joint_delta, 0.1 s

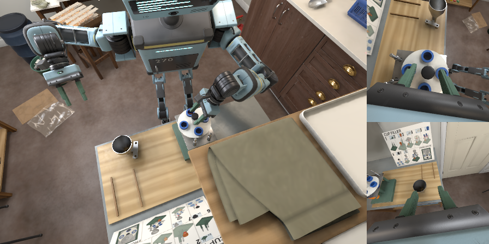R joints 110 108 -52 134 -80 64 18, 397 -411 337, 73 18 -66, 25 -97 0, 50. L joints 99 29 -53 108 -91 90 -12, 481 41 227, 5 -52 -85, -100 -8 -1, 56. Torso joints 397. Base. Camera 849 -69 900, -46 7 -89, 17 99 0

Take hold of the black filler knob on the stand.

R500500500500500499499500 L554472451512444561700500
